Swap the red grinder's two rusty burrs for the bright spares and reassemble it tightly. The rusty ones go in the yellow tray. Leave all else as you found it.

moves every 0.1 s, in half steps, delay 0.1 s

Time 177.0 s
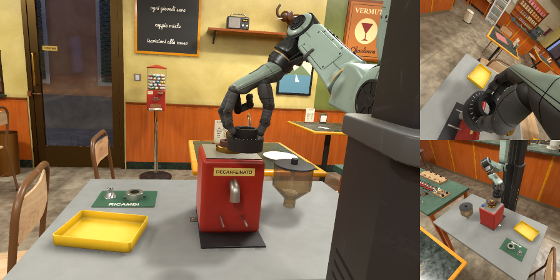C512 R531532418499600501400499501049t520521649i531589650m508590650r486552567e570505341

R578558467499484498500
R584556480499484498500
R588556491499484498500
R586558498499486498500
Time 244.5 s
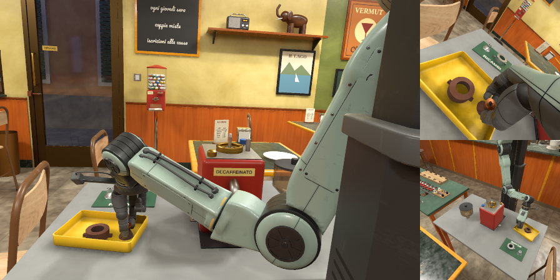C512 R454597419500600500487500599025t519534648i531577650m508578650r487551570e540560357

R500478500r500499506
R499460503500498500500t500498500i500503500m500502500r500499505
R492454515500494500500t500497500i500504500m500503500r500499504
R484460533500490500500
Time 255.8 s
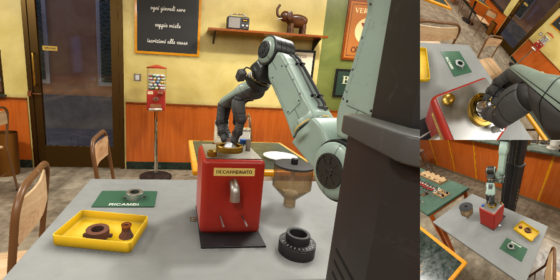C512 R521540449500600500442499582013t520540648i531572650m508572650r487551567e565534361

Rt500499500i500501500m500501500
R502500499
Ri500501500m500502500
Rt500499500i500501500
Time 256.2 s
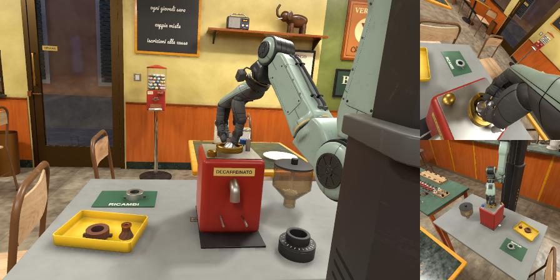C512 R521541449500600500442500582016t520538648i531573650m508573650r487551567e565534361

Rt500496500i500504500m500505500
Rt500492500i500509500m500508500r500498505
Rr500497507
Rt500496500i500505500m500504500r500497508
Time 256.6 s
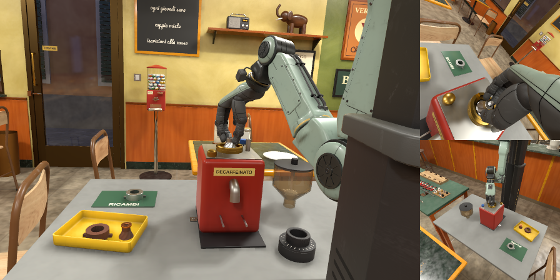C512 R522540449500600500442500582027t519533648i531579650m508580650r487550570e565534361

Ri500501500r500499507
Rr500500505
Rr500500504
Rr500500502
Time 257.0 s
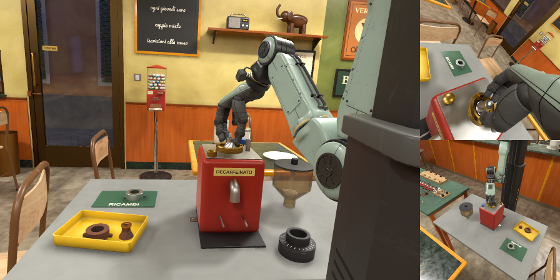C512 R521540449500600500442500582032t519530648i531582650m508582650r487548578e565534361

R500492500
R500474500
R493458498500502500500
R480450490499508498500
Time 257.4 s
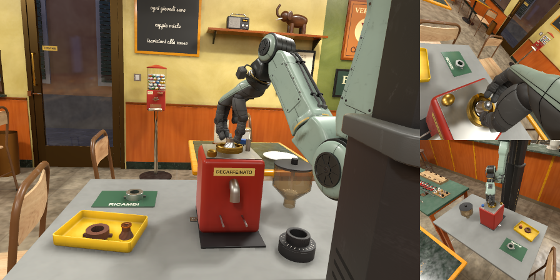C512 R521537449500600500443500582032t519530648i531582650m508582650r487548579e563533364

R460460482499512498500
R440490472500512500500
R425516466500514500500
R415530461500514500500
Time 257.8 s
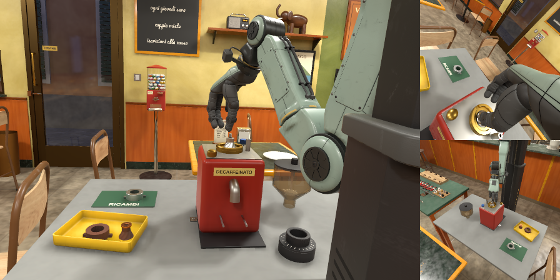C512 R511531445500600500450500587032t519530648i531582650m508582650r487548579e559533364

R407534457500514500500
R406536458501514502500
R407534457501514502500
R407534457501516502500
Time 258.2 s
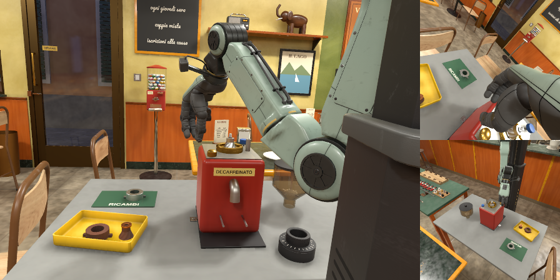C512 R491539436501600500460500592032t519530648i531582650m508582650r487548579e554533360

R407534457501516502500
R407534457498514501500
R410536459498514501500
R415542461501514502500
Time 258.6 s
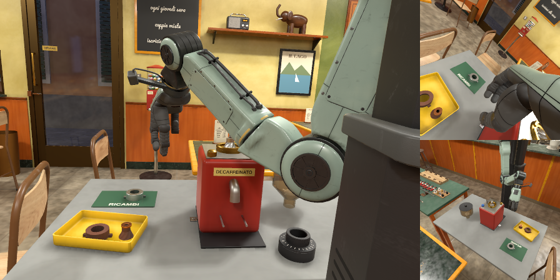C512 R470547426501600500472500596032t519530648i531582650m508582650r487548579e545531359

R428550467501512502500
R446564476501510502500
R465578484501510502500
R485590492499508503500
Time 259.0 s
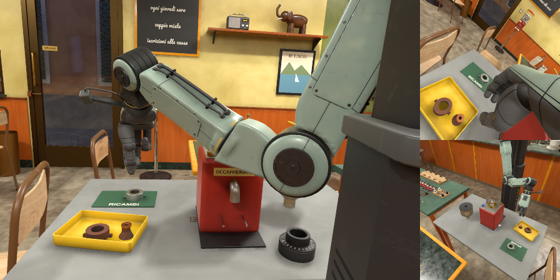C512 R456559420501600500481500598032t519530648i531582650m508582650r487548579e540530358

R495600497498506501500
R500606500500508500500
R503590501501506502500
R504550501
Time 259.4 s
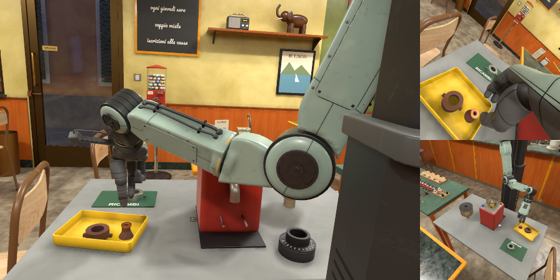C512 R454581419501600500487500599032t519530648i531582650m508582650r487548579e541530357

hold
hold
hold
hold
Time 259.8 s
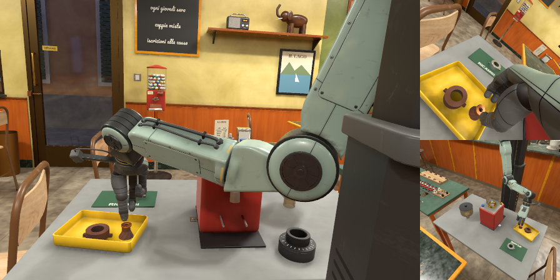C512 R454585419500600500487500599032t519530648i531582650m508582650r487548579e542531356

R501522502504500501500
R501544502506500500500
R502546499504500501500
R500534500504500501500
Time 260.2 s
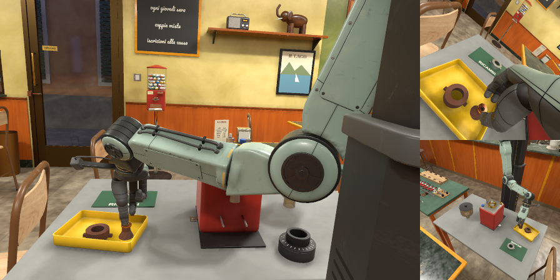C512 R454591419500600503487497599032t519530648i531582650m508582650r487548579e543531356

R500518500
R500504500
hold
hold
hold
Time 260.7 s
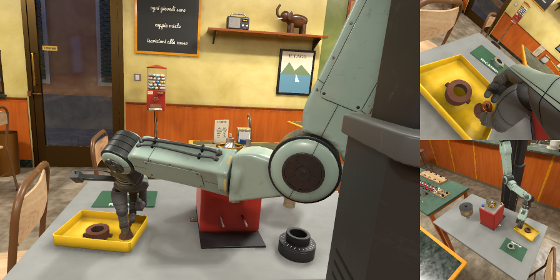C512 R454594420500600504487496599032t519530648i531582650m508582650r487548579e543531356

Ri500498500m500498500
Rt500504501i500495500m500495500
Rt500507501i500491500m500491500
R502500499500502500500t500510500i500495500m500495500
Rt500505500i500495500m500495500
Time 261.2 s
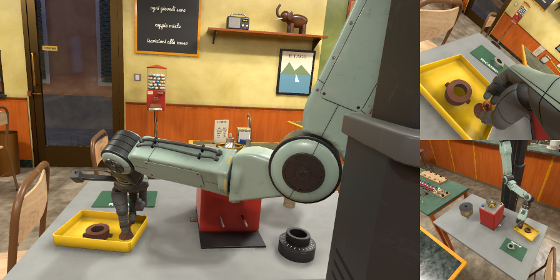C512 R454594420500600504487496599022t519535649i531576650m508576650r487548579e543531356

Rt500502499i499499499m500499499
Rt501505498i499496499m500497498r500500498
Rt501507498m500497498r500500496
Rm500497499
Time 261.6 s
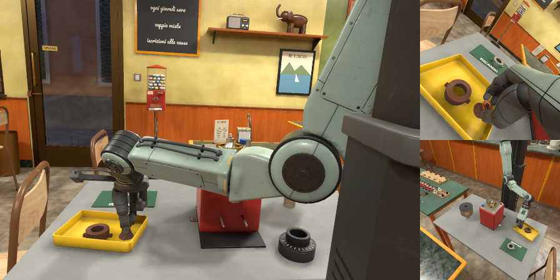C512 R455594419500600504488496599019t520536649i531575650m508574649r487548578e543531356

Rr500500496
Rr500500497
Ri499496499r500500497
Rr500501497
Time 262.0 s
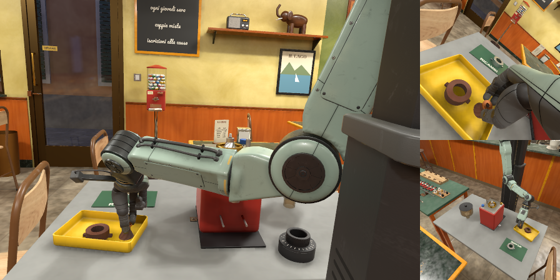C512 R455594419500600504488496599019t520537649i531575650m508574650r487548573e543531356

R500488500
R500474500
R500458500r500501498
R500448500500498500500
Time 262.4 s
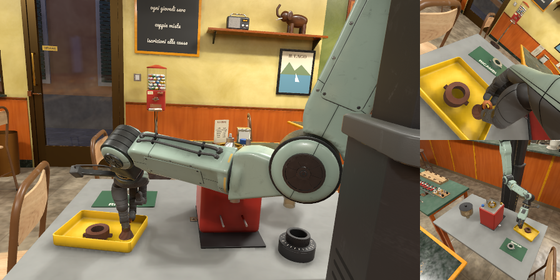C512 R455589419500600504488496599019t520536649i531575650m508574650r487549571e543531356

R500464500
hold
R500500500
hold
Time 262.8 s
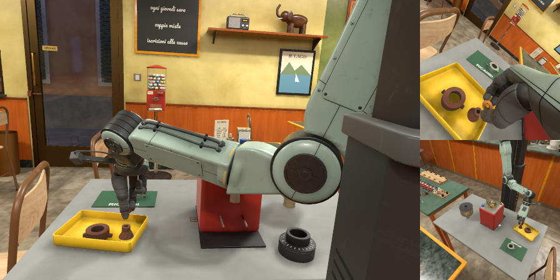C512 R455584419500600504487496599019t520536649i531575650m508574650r487550570e543531356

R500492500
R500458500498498501500
R503420501496498499500
R510406505494496500500
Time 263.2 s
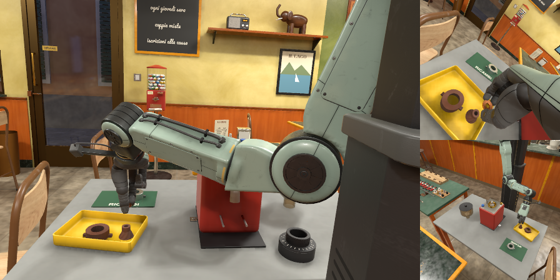C512 R455575419499600503486497599019t519536649i531575650m508574650r487550570e543531356

R520410510496496499500
R538424519497496499500
R551438525497496499500
R568448532497496499500
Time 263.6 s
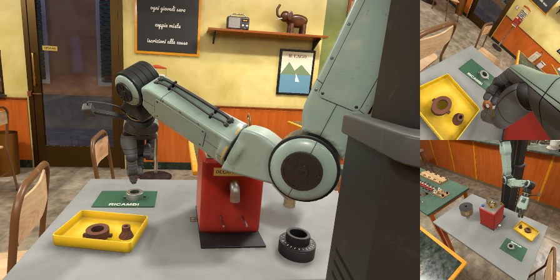C512 R462558423499600500483499599019t520536649i531575650m508574650r487550570e544531358

R577454535499496498500
R580456536499496498500
R580456536
R582456538500496500500
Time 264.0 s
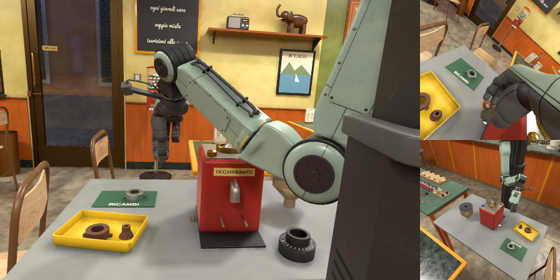C512 R477549430500600500480500598019t520536649i531575650m508574650r487550570e550532358

R582456538
R582458538501496497500
R580456538501496497500
R580456538t499506498i500496499r500501499
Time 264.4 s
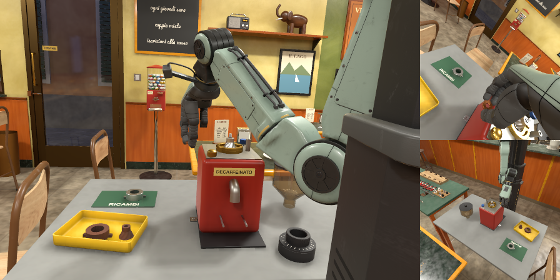C512 R498538439499600500476500597019t520536649i531575650m508574650r487550570e556533360

R580456536499498498500
R577460535
R572468533502498499500
R560492526506498500500
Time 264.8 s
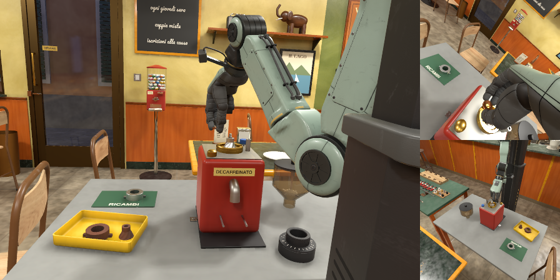C512 R515530447499600500475500597019t518536648i531574650m508574650r487551569e558533365

R547514520509500501500
R527516510t502506499i499497499
hold
hold
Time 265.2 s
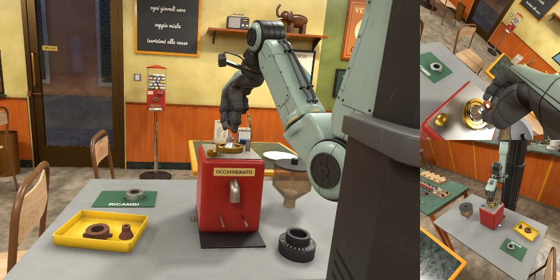C512 R521532449499600504474496597019t519536648i531574650m508574650r487551569e562534362

hold
R500508500
R500516500
R500516500
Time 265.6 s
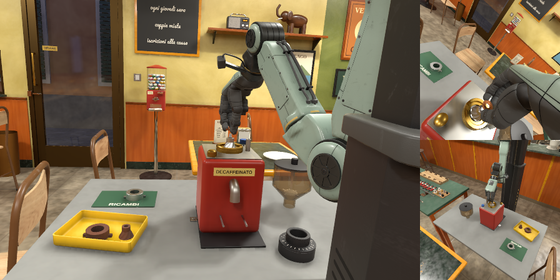C512 R521534450499600504475496597019t519536649i531574650m508574650r487551569e562534361

R500514500
R500514500
R500514500
R499514498
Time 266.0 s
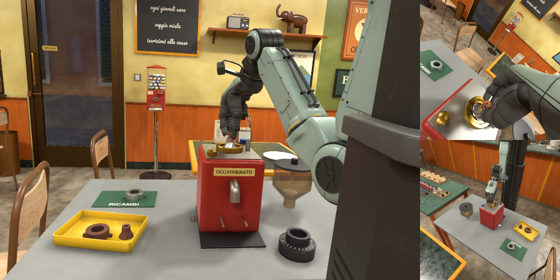C512 R521537450499600504475496597019t519536649i531574650m508574650r487551569e563534359

R499512498
R500506500
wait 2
Rt500503500i500498500m500499500
Rt500499500i500500501m500499500
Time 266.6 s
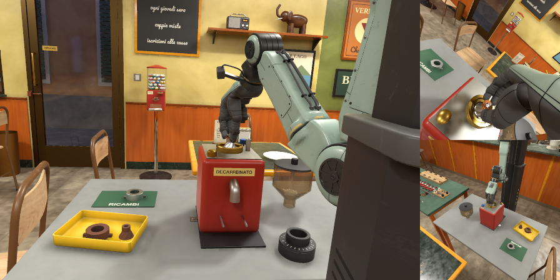C512 R521538449499600504475496597019t519536649i531574650m508574650r487551569e564534357

Ri500501500m500501500
hold
Rt500499500i500501499m500502500
Ri500502500m500502500
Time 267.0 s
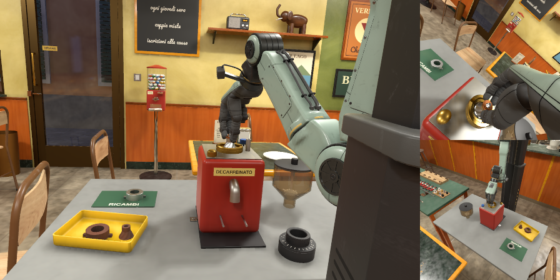C512 R521538449499600504475496597021t519535649i531575650m508575650r487551569e564534357

Rt500495500i500506500m500506500r500500501
Ri500506500m500506500r500498505
Rr500498507
Rr500498508
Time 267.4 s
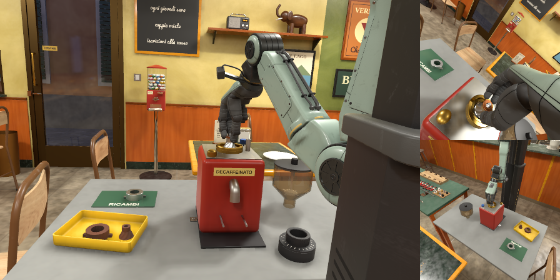C512 R521539449499600504475496597030t519531649i531580650m508580650r487551570e564534357

Rr500499506
hold
Rr500500502
hold
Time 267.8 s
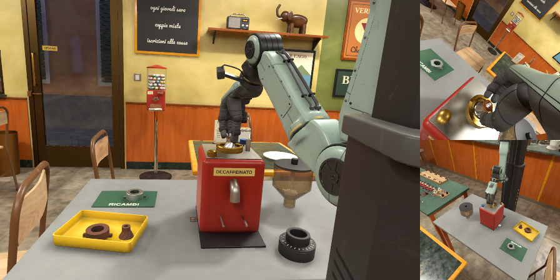C512 R521538449499600504475496597033t519530649i531582650m508582650r487548579e564534357

R500490500t501500500
R500472500
R491460505497498499500t500497500i500504500m500504500
R476458510493496498500t500493500i500507500m500507500
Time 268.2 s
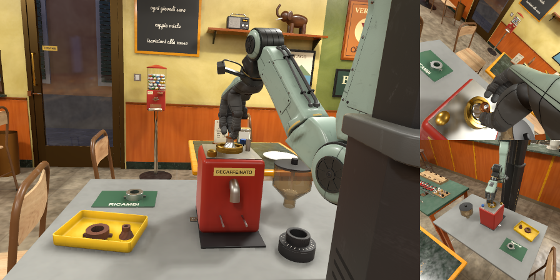C512 R521534449499600504475496597033t520530649i531582650m508582650r487548579e563534359

R458476519493496498500t500490500i500510500m500510500
R444508523496496499500t500489500i500511500m500511500
R433532527497496499500t500489500i500511500m500511500
R424544530500496500500
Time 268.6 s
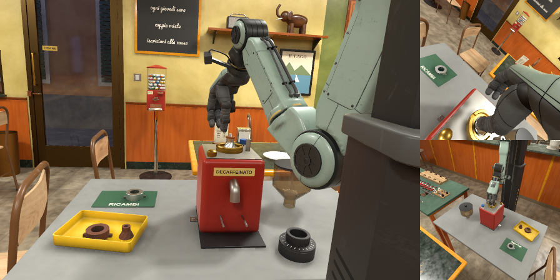C512 R509534454500600499471501596059t519517649i531595650m508596650r487548579e555531370

R418550532503494501500
R414552533503494501500
R414552533501496502500
R414552533501496502500
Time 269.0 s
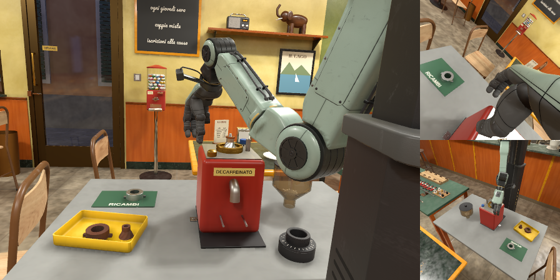C512 R491545462501600499468501595067t519513649i531599650m508599650r487548579e549529374

R414552533503494501500
R414552533
R414552533501496502500
R415552535
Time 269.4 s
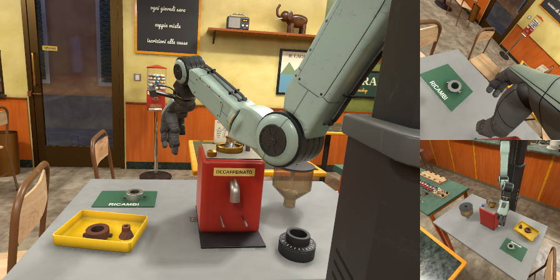C512 R472556469501600499464502593067t519513649i531599650m508599650r487548579e539524381

R419550534503496503500
R420548531
R425546529
R434540524503498501500
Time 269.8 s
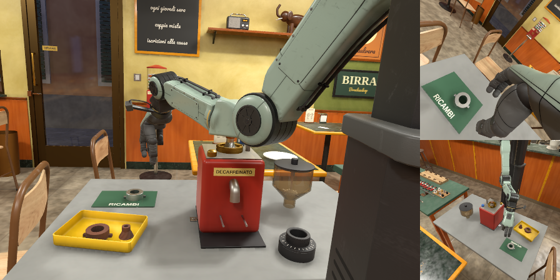C512 R456565475501600499462501593067t519513649i531599650m508599650r487548579e531518386

R442536522
R452528520
R476514510
R494504502
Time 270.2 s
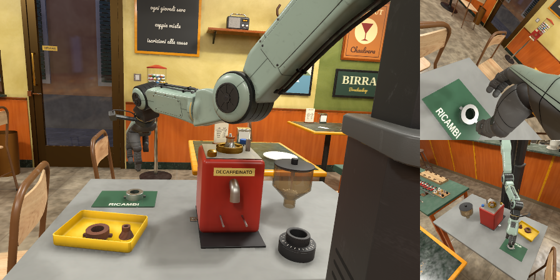C512 R444572480501600500461501592067t519513649i531599650m508599650r487548579e521508394

hold
R502500499501500502500
R501504502
R501516502e503514501
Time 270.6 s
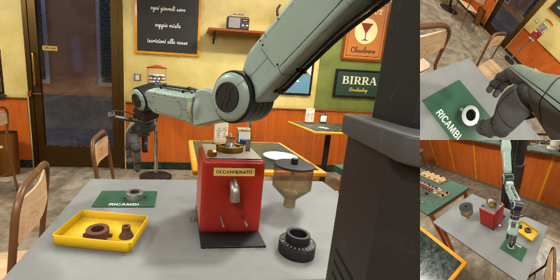C512 R444573480500600500461500592067t519513649i531599650m508599650r487548579e521508393

R500530500e502532499
R502544499e502542499
R500548500e500540500
R500546500e501538502
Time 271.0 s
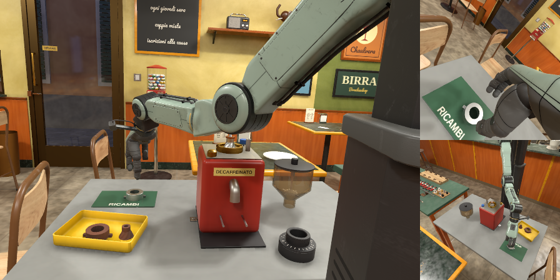C512 R445582480500600500462500592067t519513649i531599650m508599650r487548579e521516393

R500536500e500538500
R500524500e502540499
hold
hold
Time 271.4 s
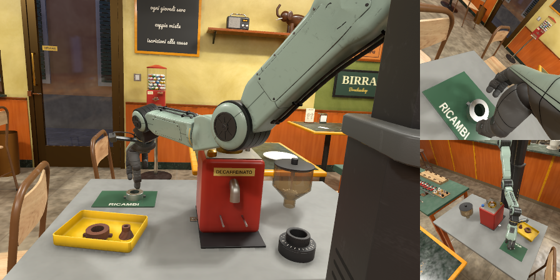C512 R445588480500600500461500592067t519513649i531599650m508599650r487548579e521523393

hold
hold
hold
R498518501
R498534501
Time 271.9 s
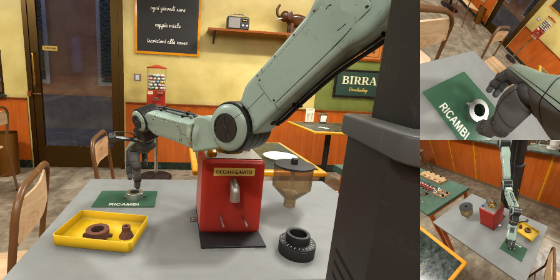C512 R444588480500600500462500592067t519513649i531599650m508599650r487548579e521523394

R500538500
R500534500t500504500i500498500m500498500
R500528500t500508500i500495500m500495500
R500522500t500511500i500491500m500492500
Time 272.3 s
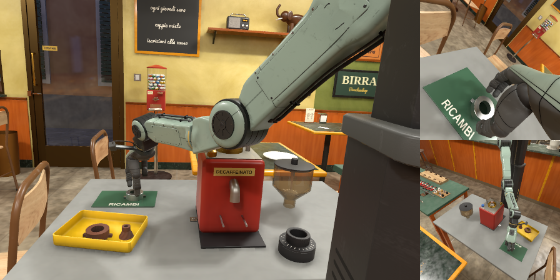C512 R444596480500600500462500592065t519515649i531598650m508599650r487548579e520521395

R500512500t500511500i500489500m500490500
Rt500499500i500498500m500497500
Rt501504499r500500499
Rt501512498i499497499m500497498r500500497
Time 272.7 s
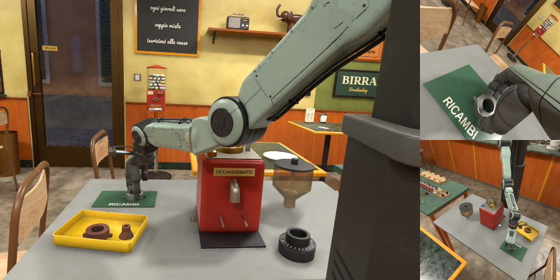C512 R444598480500600500461500592054t519519649i531592650m508592650r487548579e519521395

Rt502520497i499493499m500494498r500500496
Rt501517497m500493498
Rt501519497i499489499m500490498r500500497
Rr500500497
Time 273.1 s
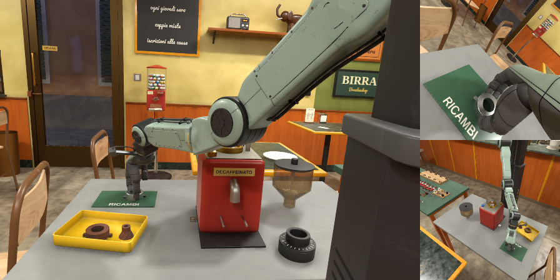C512 R444598480500600500461500592051t520523648i531592650m508593649r487549575e519521395

Rr500500497
Rr500501497
Rr500501497
R502498499
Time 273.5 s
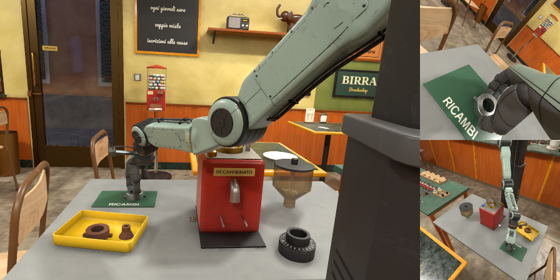C512 R444598480500600500462500592050t519522649i531591650m508592650r487549572e519521395

Rr500501497
hold
hold
R500486500r500502499
